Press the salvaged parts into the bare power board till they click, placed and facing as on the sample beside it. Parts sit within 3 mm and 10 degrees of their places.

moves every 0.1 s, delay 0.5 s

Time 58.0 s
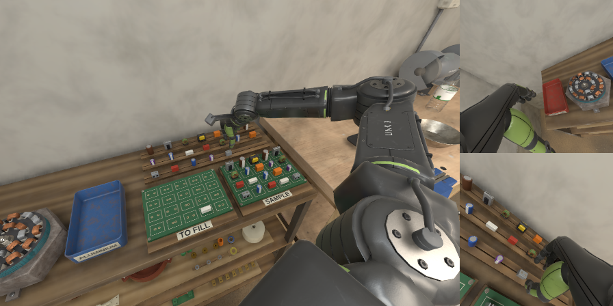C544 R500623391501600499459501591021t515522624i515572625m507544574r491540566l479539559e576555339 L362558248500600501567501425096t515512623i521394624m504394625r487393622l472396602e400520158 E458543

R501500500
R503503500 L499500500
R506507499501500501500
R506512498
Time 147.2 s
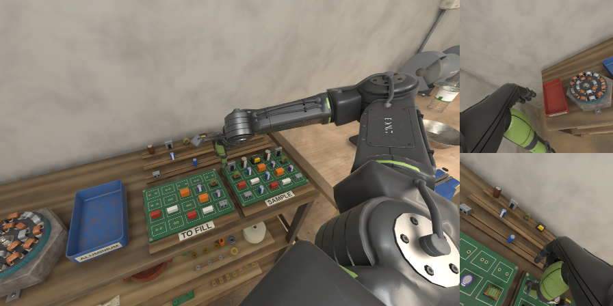C545 R495624372499600499461500592022t515521624i515572625m506543574r490540566l479539560e578553339 L362558248500600501567500425096t515512623i521394624m504394625r487393622l472396602e401520157 E458543

R518510543
R515513535501500499500
R511511523
R506507514
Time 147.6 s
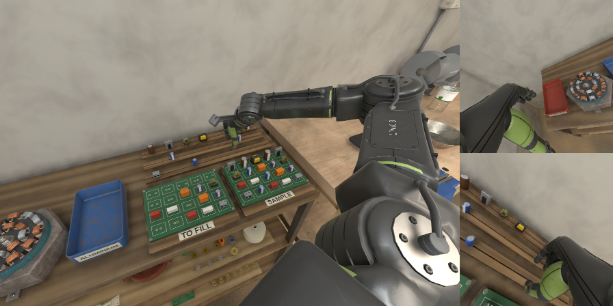C545 R504624393499600500460500592022t515521624i515572625m506543574r490540566l479539560e580554337 L362558248500600501567500425096t515512623i521394624m504394625r487393622l472396602e401520157 E458543

R503503506
R501500500500500500500
hold
hold
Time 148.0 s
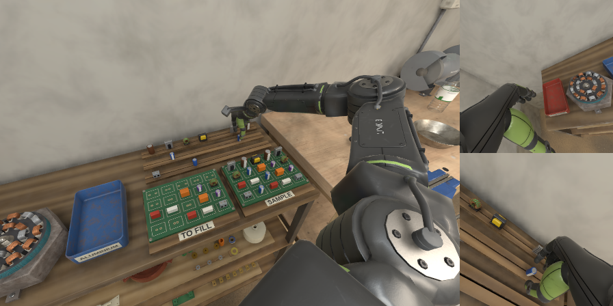C545 R511629411500600500459500591022t515521624i515572625m506543574r490540566l479539560e575555340 L362558248500600501567500425096t515512623i521394624m504394625r487393622l472396602e401520157 E458543

hold
hold
hold
hold
hold
